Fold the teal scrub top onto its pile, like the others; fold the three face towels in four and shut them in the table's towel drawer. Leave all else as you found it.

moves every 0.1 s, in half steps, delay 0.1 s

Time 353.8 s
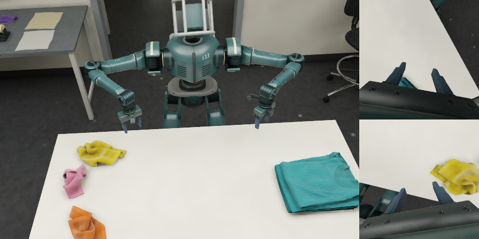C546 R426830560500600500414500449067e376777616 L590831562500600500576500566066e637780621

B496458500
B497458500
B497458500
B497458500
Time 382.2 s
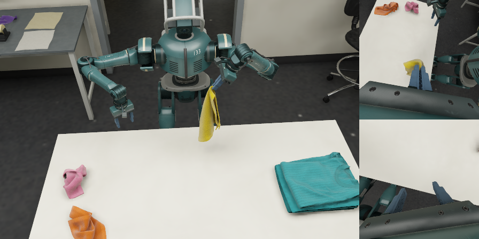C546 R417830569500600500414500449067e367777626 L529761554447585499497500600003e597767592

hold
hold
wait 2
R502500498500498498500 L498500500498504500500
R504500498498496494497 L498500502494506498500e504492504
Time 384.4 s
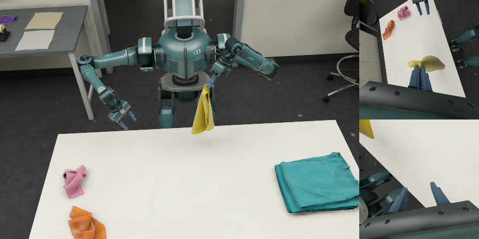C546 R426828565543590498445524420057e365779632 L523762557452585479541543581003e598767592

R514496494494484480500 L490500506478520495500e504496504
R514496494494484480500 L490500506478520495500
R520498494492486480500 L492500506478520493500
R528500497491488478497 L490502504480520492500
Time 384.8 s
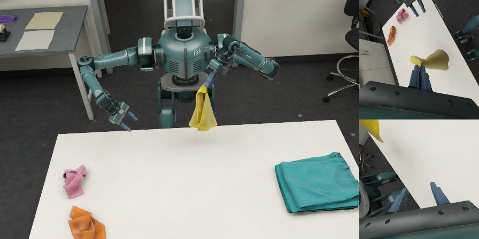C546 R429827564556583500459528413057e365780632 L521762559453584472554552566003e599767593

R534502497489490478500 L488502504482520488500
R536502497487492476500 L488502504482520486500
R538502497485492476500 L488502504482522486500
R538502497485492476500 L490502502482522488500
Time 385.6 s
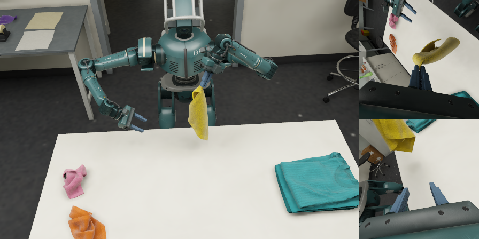C546 R444828562581559497481521404051e366784631 L516763560458584465578553533003e596766591

R536500499487492476500 L488500504482522486500
R538500499487492476500 L490502502482520488500
R536500499487492478500 L490502502484520488500
R534500499487492478500 L490502502484520488500
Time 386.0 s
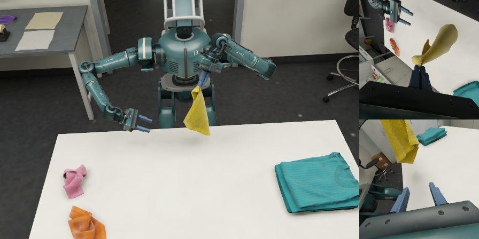C546 R452828562590543497490514401051e367787629 L514763560461583460587547514003e594765590

R530500499488492480500e508512480 L490500502486518488500
R528500499490492482500e508510480 L492500502486516490500
R524500501490494484500 L492500502488514492500
R522502501490496484500 L494500502490514492500
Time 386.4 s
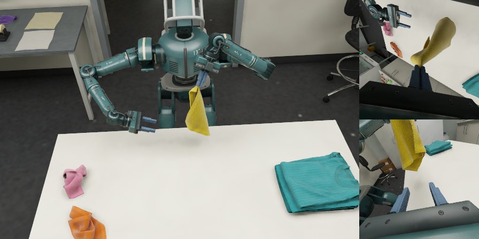C546 R458828562596530500498507400051e368789625 L512763561463582457591541498003e592764589

R520500498492496486500 L494500502490512492500
R518500500494496488500 L494500502492510494500
R514500500494496490500 L494500502492508496500
R512500500494496492500 L496500502494508496500
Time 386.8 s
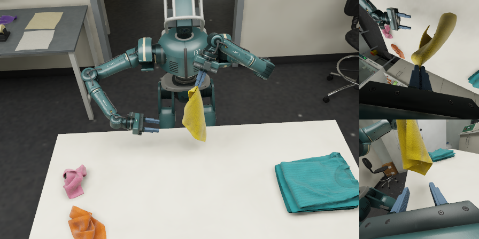C546 R462828562598520501501502400051e370793622 L511764561463581455593536488003e592764589

hold
hold
hold
hold
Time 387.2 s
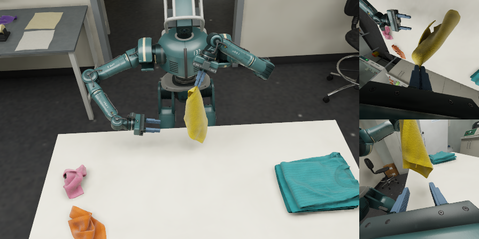C546 R464828562598517502502500400051e371794621 L510764561463581454593534485003e591764589

hold
hold
hold
hold
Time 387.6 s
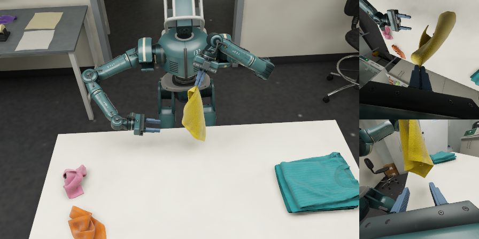C546 R464828562598517502502500400051e371794621 L510764561463581454593534485003e591764589

hold
hold
hold
hold
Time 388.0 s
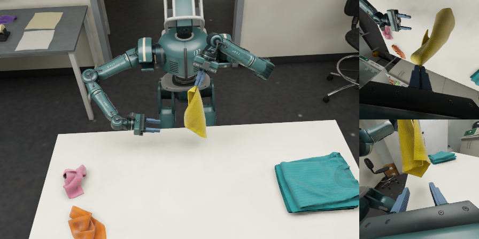C546 R464828562598517502502500400051e371794621 L510764561463581454593534485003e591764589

hold
hold
hold
hold
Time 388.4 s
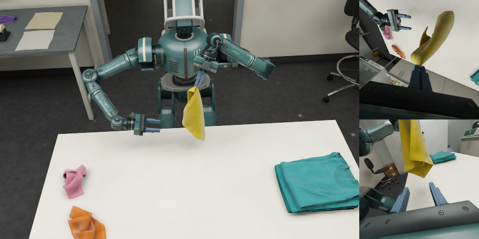C546 R463828562598517502502500400051e371794621 L510764561463581454593534485003e591764589

hold
hold
hold
hold
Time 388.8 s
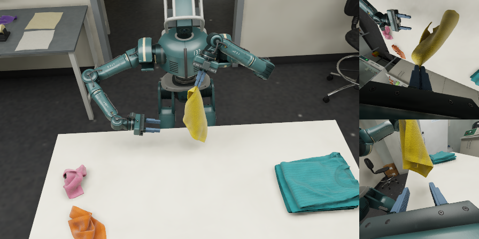C546 R463828562598517502502500400051e371794621 L510764561463581454593534485003e591764589

hold
hold
hold
hold
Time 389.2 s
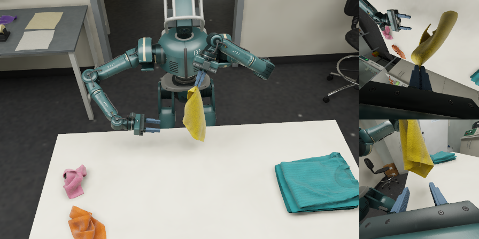C546 R464828562598517502502500400051e371794621 L510764561463581454593534485003e591764589

hold
hold
hold
hold
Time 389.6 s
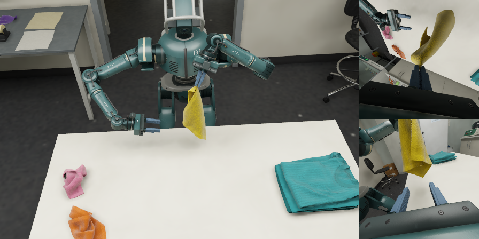C546 R464828562598517502502500400051e371794621 L510764561463581454593534485003e591764589

hold
hold
hold
hold
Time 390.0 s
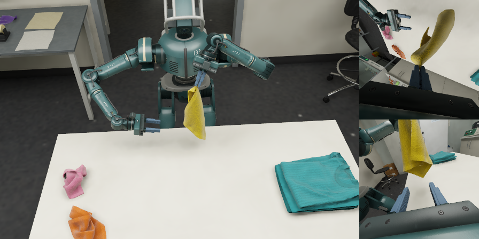C546 R464828562598517502502500400051e371794621 L510764561463581454593534485003e591764589

hold
hold
hold
hold
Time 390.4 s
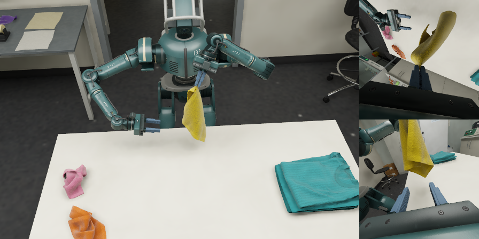C546 R464828562598517502502500400051e371794621 L510764561463581454593534485003e591764589

hold
hold
hold
hold
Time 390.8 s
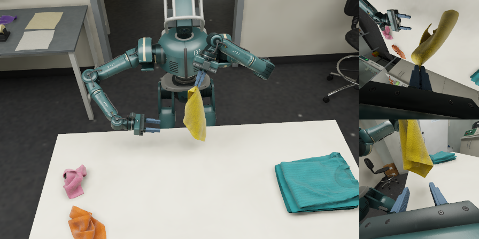C546 R464828562598517502502500400051e371794621 L510764561463581454593534485003e591764589

hold
hold
hold
hold
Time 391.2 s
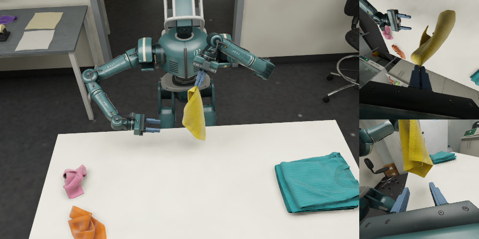C546 R464828562598517502502500400051e371794621 L510764561463581454593534485003e591764589

hold
hold
hold
hold
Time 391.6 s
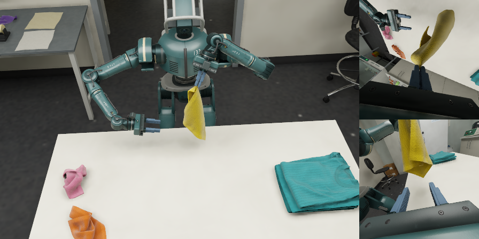C546 R464828562598517502502500400051e371794621 L510764561463581454593534485003e591764589

hold
hold
hold
hold
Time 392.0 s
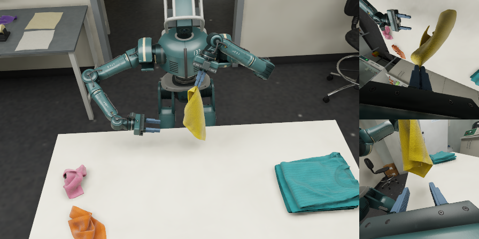C546 R464828562598517502502500400051e371794621 L510764561463581454593534485003e591764589

hold
hold
hold
hold
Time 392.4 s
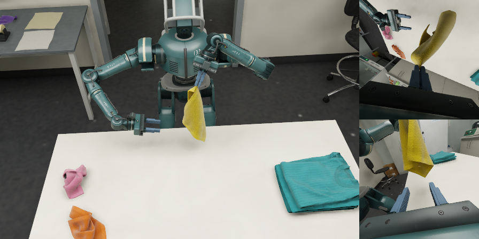C546 R464828562598517502502500400051e371794621 L510764561463581454593534485003e591764589

hold
hold
hold
hold
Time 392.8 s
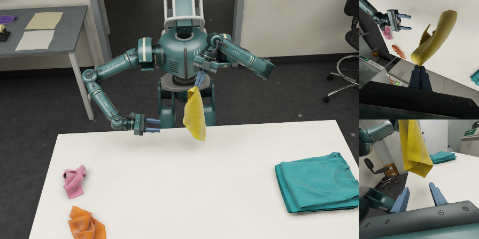C546 R464828562598517502502500400051e371794621 L510764561463581454593534485003e591764589

hold
hold
hold
hold
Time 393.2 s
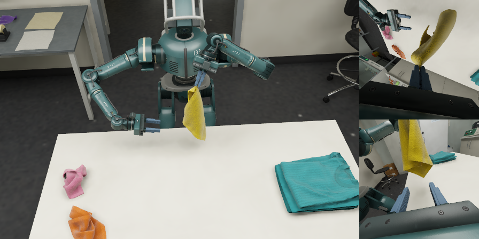C546 R464828562598517502502500400051e371794621 L510764561463581454593534485003e591764589

hold
hold
hold
hold
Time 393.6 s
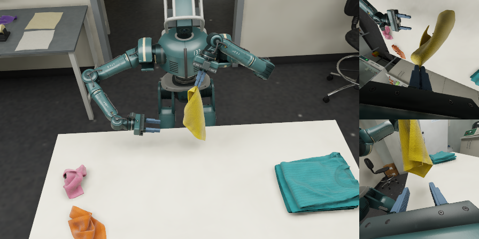C546 R464828562598517502502500400051e371794621 L510764561463581454593534485003e591764589

hold
R502498500500504500500 L500500498
R506496500500506500500 L500500496500498500500
R506494500500508500500 L500500494502496502500
R506494500500510500500 L500500494504494502500
R508492498500512500500 L500502492504494504500
